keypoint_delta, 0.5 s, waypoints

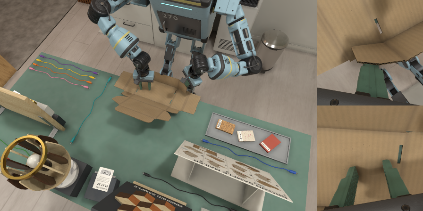R -137 1037 671, -2 99 -15, -99 0 13, 39. L 98 1003 657, -27 96 7, -44 -19 88, 0. Base. Camera 1913, -5 88 47, 100 6 0

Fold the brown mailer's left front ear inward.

R498512500504500502495500502 L441487485487492514503500517
